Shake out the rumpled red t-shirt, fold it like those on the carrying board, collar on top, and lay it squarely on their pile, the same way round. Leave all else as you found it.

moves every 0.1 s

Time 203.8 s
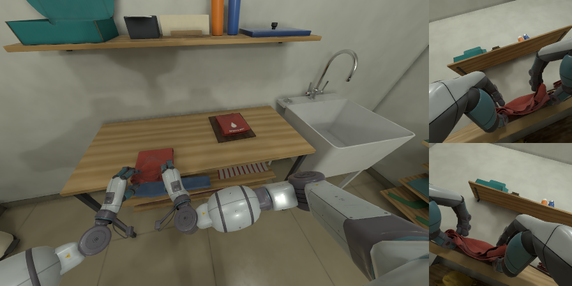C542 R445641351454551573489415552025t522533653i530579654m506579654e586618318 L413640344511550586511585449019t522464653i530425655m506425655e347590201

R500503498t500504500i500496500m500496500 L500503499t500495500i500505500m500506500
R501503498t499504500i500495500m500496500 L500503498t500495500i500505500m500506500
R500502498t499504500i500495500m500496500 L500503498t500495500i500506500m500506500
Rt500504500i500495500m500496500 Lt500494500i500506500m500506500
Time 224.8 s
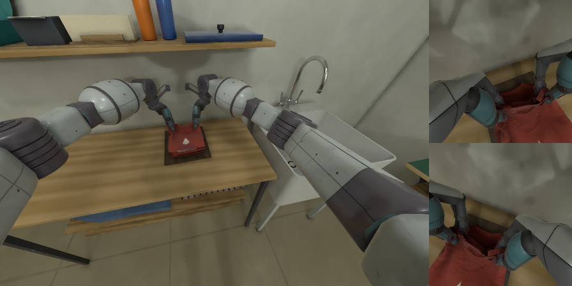C542 R473627426483583447479549584001t520542654i530562655m506564654e564574346 L441626418540583461521451416000t521457654i530436655m505438654e398556305

R499504503 L499504502499500500500
R500502501500500500500
hold
hold
hold
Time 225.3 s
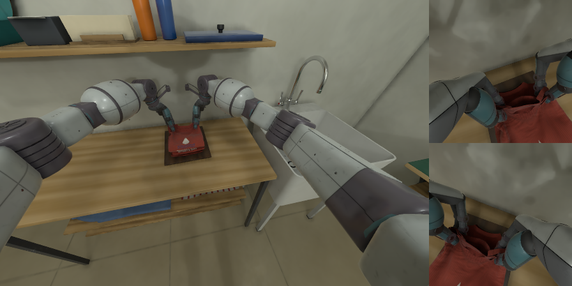C542 R473628426483583447479549584001t520542654i530563655m506564654e563574346 L440627418540583461521450416000t521457654i530436655m505438654e400557305

hold
L499500501
R500500500499500500500 L498500501
hold
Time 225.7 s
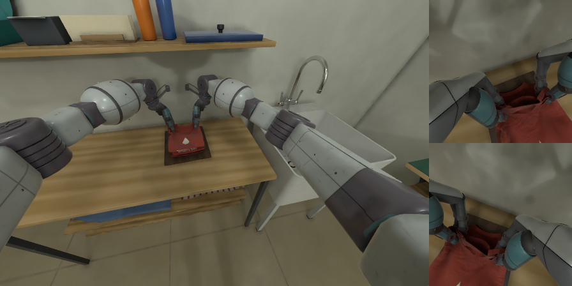C542 R473628426483583446479550584001t520542654i530562655m506564654e563574346 L440627418540583461521450416000t521457654i530436655m505438654e400557305

hold
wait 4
Rt504526491i499487495m500498498 Lt502476491i499512495m501502498
Rt502502497i500510500m500513500 Lt501500498i500490500m501483501
Rt501479500i499529501m500529502 Lt500522500i500476501m501469502
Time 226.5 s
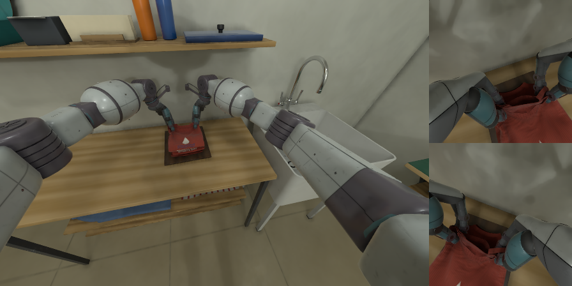C542 R473628426483583446479550584006t521543653i531567655m506572654e563574346 L440627418540583461521450416006t522456653i530430655m506428655e400557305

Rt501470500i499533500m500532501 Lt500530500i500468500m500466500
Rt500473500i499524499m500523500 Lt499527500i500475499m500478499
Rt500489499i500514498m500511499 Lt500512500i500486499
Ri500506499m500508500 Lt500503500m500497500
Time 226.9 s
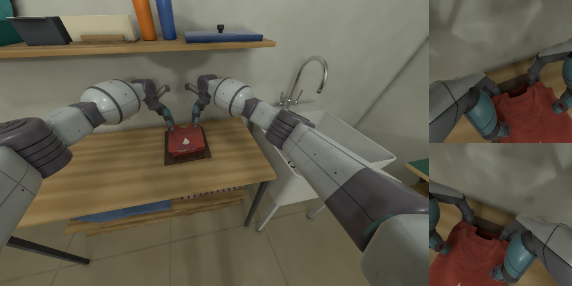C542 R473627426483583446479550584062t521515653i530599654m506597654e563574346 L440627418540583461521450416064t521485653i530401655m506400654e400557306

R500502501m500507500
hold
Rm500506501
hold
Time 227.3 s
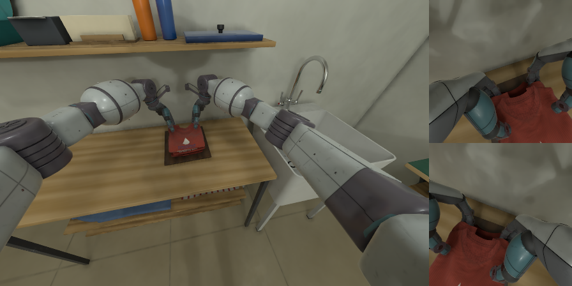C542 R473627426483583446479550584065t521515653i530600654m506600654e562574346 L440627418540583461521450416065t521485653i530400655m506400655e400557306

Rm499505501
L500500501
Rm499504501
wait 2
R500501501m500503501 L500500501
Rm500502501
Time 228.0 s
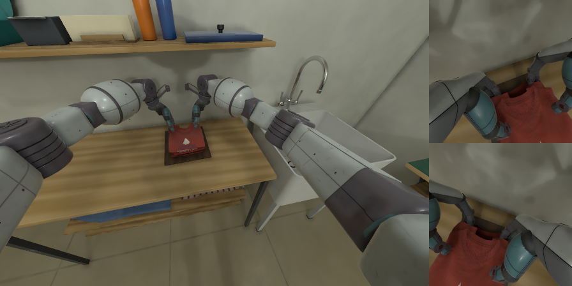C542 R473627426483583447479550584065t521515653i530600654m506602654e562574346 L440627418540583461521450416065t521485653i530400655m506400655e400557306

R500501501 L500500501
R500501501 L500500501
R500500502m500502501 L500499502
hold
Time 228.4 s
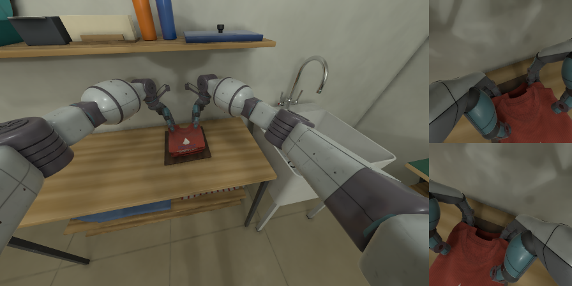C542 R472627427483583446479550584065t521515653i530600654m506601655e562573346 L440626419540583461521450416065t521485653i530400655m506400655e401556306

R500499502m500501500 L499499502
R499499502 L499498502
R499498502 L499498502
L499499501
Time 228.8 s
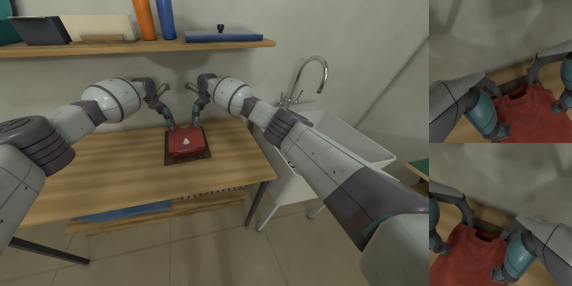C542 R472627427483583446479550584065t521515653i530600654m506602655e561573346 L440625419540583461521450416065t521485653i530400655m506400655e402556306

R500498502501500500500m500499500 L499499501
R500498502 L500498502501500500500
R500498502501500500500 L500498503
R499498502501500500500 L499498502501500500500
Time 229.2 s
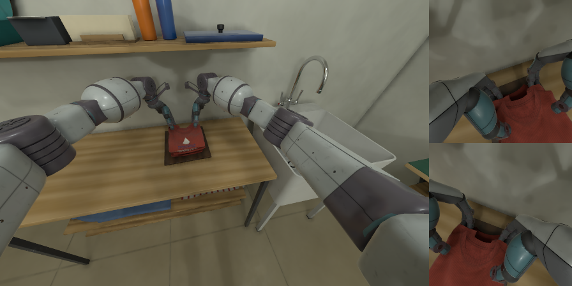C542 R472626428483583447479549584065t521515653i530600654m506601655e561572346 L439625420540583462521451415065t521485653i530400655m506400655e402556307

R499497503501500500500m500499499 L499498502501500500500
R499497503501500501500 L499497503501500500500e500495499
R499497503502500501500 L500497503501500500500
R500497503 L500496502501500500500
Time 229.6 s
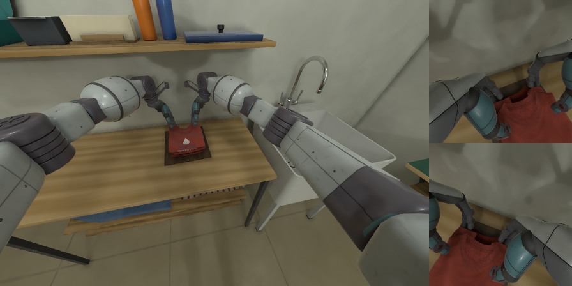C542 R472625430483584449478547585065t521515653i530600654m506600654e561572346 L439624422540584463521452415065t521485653i530400655m506400655e402554307

R500497502502500500500 L500496502502500501500
R499495502503500500500 L499495503503500501500
R499493502503500501500 L499493503504500501500
R499492503503500501500 L499492503504500501500
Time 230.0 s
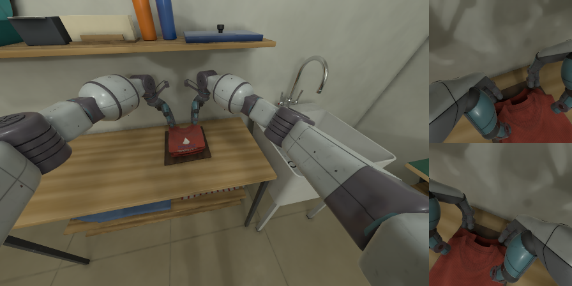C542 R471623431483586452478545587065t521515653i530600654m506600654e562571346 L439622423539586466522455413065t521485653i530400655m506400655e400553306

R500491502504500501500 L499491502503500501500
R499490501504500501500 L500491502503500500500
R500490501504500501500 L500489501504500500500
R500488499505500501500 L500489499505500501500
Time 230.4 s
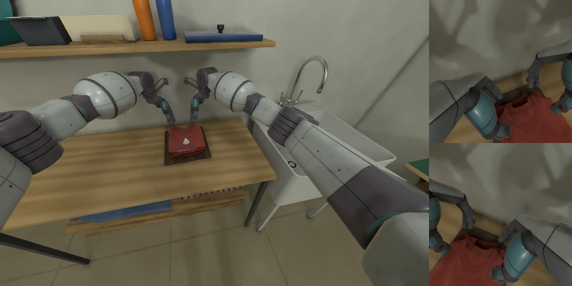C542 R471619432481588457477538589065t521515653i530600654m506600654e565571346 L439617424538588471522461411065t521485653i530400655m506400655e397552304

R501486498505500502500 L500487497506500502500
R501484496506500502500 L501485496507500501500
R502483496506500502500e518496499 L501482496506500501500e483489490
R501482495506500502500 L501481496506500501500
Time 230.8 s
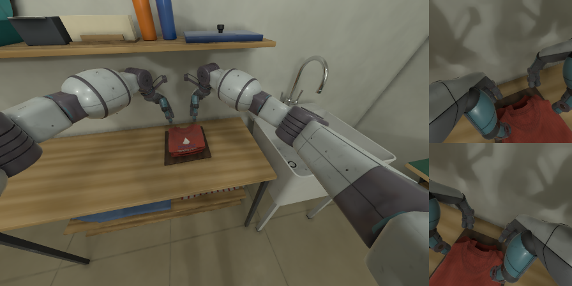C542 R471612431479591465476530593065t521515653i530600654m506600654e572570346 L439611423535591480523470407065t521485653i530400655m506400655e390548300

R501487497504500501500 L502486497504500501500
R500495498 L500496498
hold
R500501501
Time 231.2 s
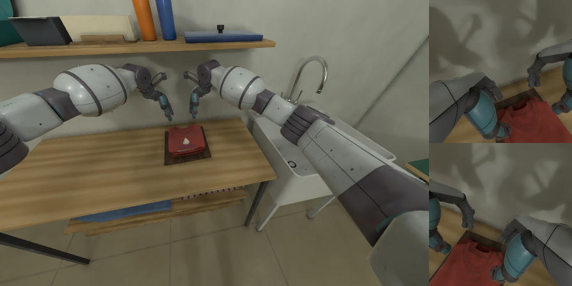C542 R471608430478592469476526594065t521515653i530600654m506600654e575570346 L439608422534592483524474406065t521485653i530400655m506400655e387547299

hold
hold
hold
L501499499
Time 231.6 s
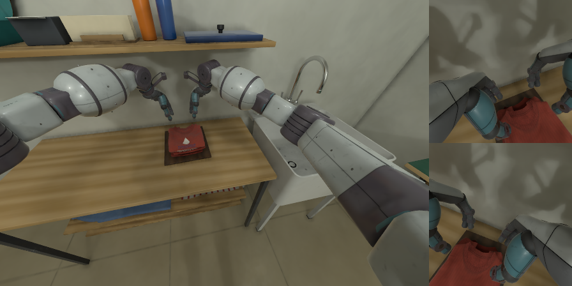C542 R472608430478592469476526594065t521515653i530600654m506600654e575570346 L439608422534592483524474406065t521485653i530400655m506400655e387547299

hold
L500500500
hold
hold
R504497493501500500500 L500498492501500500500
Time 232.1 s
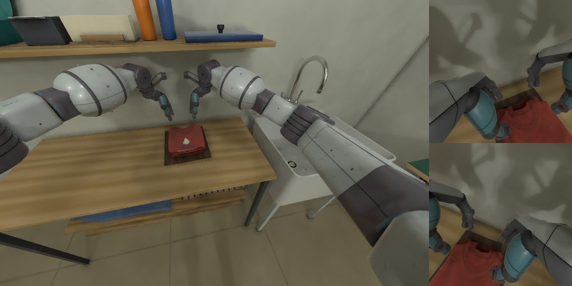C542 R472609430478592469476526594065t521515653i530600654m506600654e575570346 L439607422534592483524474406065t521485653i530400655m506400655e387546298

R508495486502500501500 L500496484502500500500
R511494480503500501500 L500494478503500500500
R511493477503500501500 L501493475503500501500e478494483
R512493476503500501500 L501493473503500501500e476493479
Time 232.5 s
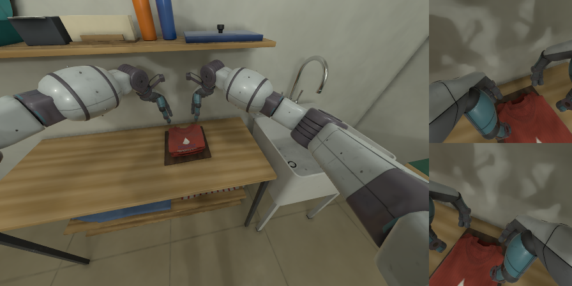C542 R476606423477593473476522595065t521515653i530600654m506600654e585572343 L439605414533593487524478406065t521485653i530400655m506400655e378545292

R514493475503500501500 L501493472503500500500e476494478
R515493472502500501500 L501495469503500500500
R515492470503500501500 L501493467503500501500
R515490469503500501500e531498489 L501491466503501501500
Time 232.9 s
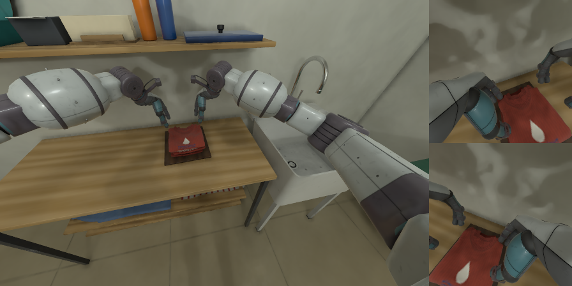C542 R482603411475594478476516596065t521515653i530600654m506600654e599573339 L440602400532594492525484404065t521485653i530400655m506400655e368543281

R516491469503499501500 L501491466503501500500
R517491469503499501500 L501492466503500500500e480495475
R516491469503500501500 L501492466504500501500e481494475
R515491470503500501500 L501491466504500501500e482495475
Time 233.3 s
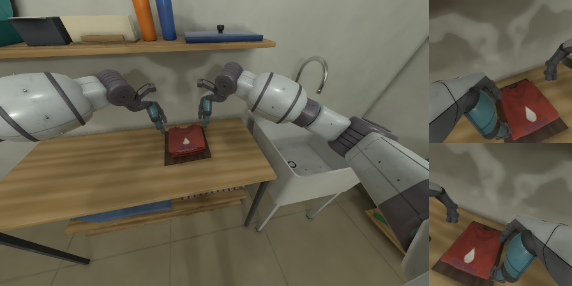C542 R489599398473595484476509597065t521515653i530600654m506600654e612572333 L440598386531595499525491404065t521485653i530400655m506400655e359541270

R515493470503500500500 L501493466503501501500e485498478
R515491472503500500500 L501492469502501500500e486497478
R514492473503499501500 L501493470502500500500
R513493476502499501500 L501493473503500501500
